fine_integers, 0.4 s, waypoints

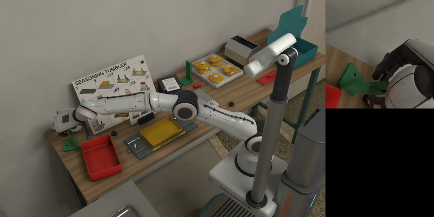R 788 512 105, 44 -29 -85, 60 80 4, 36, tips 21 38 176, 33 94 178, 9 96 177, -14 57 93, -31 56 84. Base. Camera -387 925 1218, 57 -50 -66, -70 -71 -7
78833,51219,10530,8420,24597,-1894,3585,2142,3756,17588,3343,9371,17771,888,9572,17722,-1426,5700,9307,-3051,5560,8419,0,0,0

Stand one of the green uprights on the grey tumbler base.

79055,51027,10208,8427,24585,-1868,2453,2147,4323,17662,3343,8615,17809,902,8833,17776,-1432,5627,9400,-3020,5479,8473,7,-14,4
